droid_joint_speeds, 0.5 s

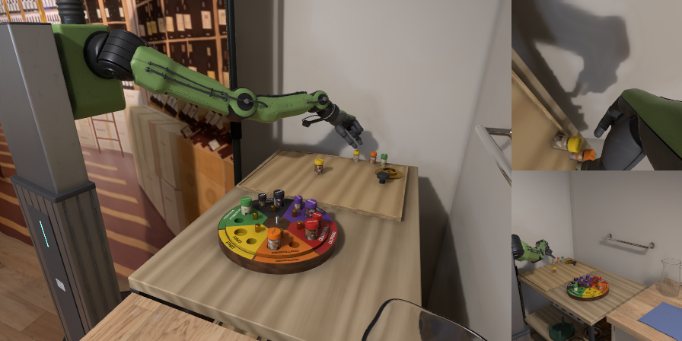R joints 51 35 35 -41 -31, 652 -629 81, -4 -67 -74, 100 -4 -1, 22, tips 15 21 125, 15 73 125, 6 43 74, -10 40 66. Torso joints 742. Base. Camera -471 -954 444, 76 52 -38, 56 -83 -2

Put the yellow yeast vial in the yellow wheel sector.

[0.04, -0.03, -0.23, 0.22, -0.02, 0.77, 0.000, 0.000, 0.000, 0.000, 0.000, 0.000, 0.000, 0.000, 0.000, 0.000, 0.000, 0.000, 0.000, 0.000, 0.000, 0.000]
